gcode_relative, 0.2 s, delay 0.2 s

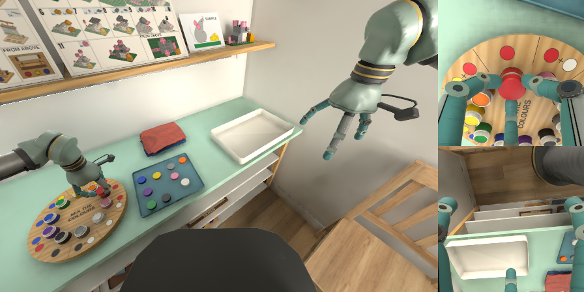R 423 -305 1114, 0 0 -100, 0 100 0, 142, tips 0 -82 147, 71 41 147, -71 41 147. L 427 462 841, 0 0 -100, -28 -96 0, 31, tips 0 24 145, 19 -11 145, -21 -12 146. Base. Camera 108 0 1381, 72 -1 -69, -1 -100 0

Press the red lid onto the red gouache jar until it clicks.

T2 G91 G1 X0.0 Y0.2 Z-3.0 A0.0 B0.0 C0.0 S15.7
T2 M100 (thumb) 0.0 -5.5 -3.8
T2 M100 (index) -5.4 4.0 -4.6
T2 M100 (middle) 6.0 3.1 -5.5
